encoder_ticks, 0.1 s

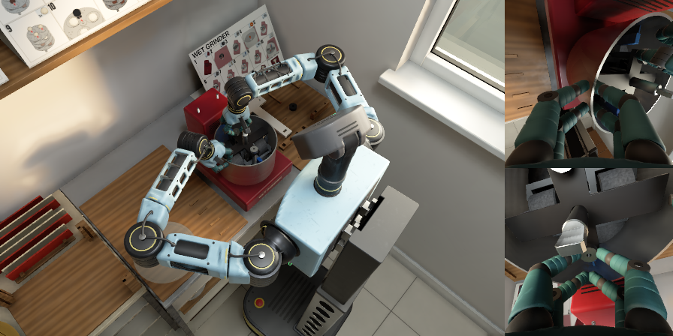R joints 97 40 -91 109 86 -92 3, 475 -134 220, 17 -7 -98, 41 91 0, 18, tips 18 -17 130, 19 17 131, -19 6 127, -19 -5 127. L joints 92 36 -90 109 -78 65 -24, 420 -10 212, -3 -46 -89, -7 -88 47, 0, tips 19 7 131, 19 -6 130, -19 -7 130, -19 7 130. Torso joints 750. Base. Camera -91 482 1311, 32 -41 -85, -78 -63 1
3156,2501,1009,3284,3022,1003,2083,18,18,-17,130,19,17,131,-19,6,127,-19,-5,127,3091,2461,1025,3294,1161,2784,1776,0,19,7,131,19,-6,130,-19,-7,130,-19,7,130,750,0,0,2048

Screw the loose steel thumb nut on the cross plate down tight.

3155,2473,1009,3259,3030,951,2354,4,18,-15,130,19,14,130,-19,4,126,-19,-4,126,3089,2465,1028,3296,1166,2783,1771,0,19,-13,120,18,20,114,-20,18,116,-19,-24,107,750,0,0,2048
